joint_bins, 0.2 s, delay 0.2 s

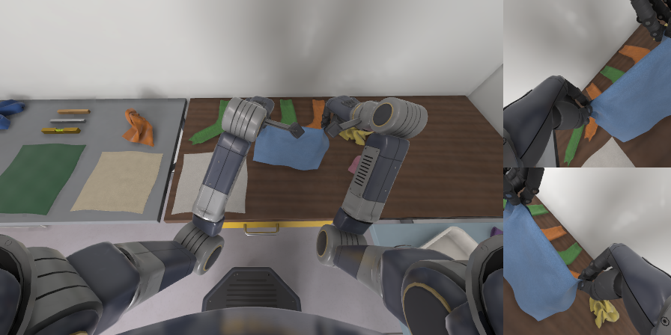R joints 0 27 13 110 15 -90 -26, 536 -225 1020, 24 0 -97, 93 28 23, 0, tips 16 40 125, 22 51 126, 6 51 126, -13 47 122, -28 49 109. L joints -36 34 4 98 163 83 -171, 535 -34 1020, 24 0 -97, -93 28 -23, 0, tips 18 -56 120, 17 -64 127, 5 -39 120, -13 -47 122, -28 -50 109. Torso joints 623. Base. Head 0 57. Camera 103 -1 1470, 54 0 -84, 0 -100 0

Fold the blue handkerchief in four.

127 117 129 132 131 141 126 0 128 128 128 128 128 128 128 128 128 128 128 128 128 128 128 127 119 126 131 125 118 132 0 128 128 128 128 128 128 128 128 128 128 128 128 128 128 128 128 128 128 128 128 128
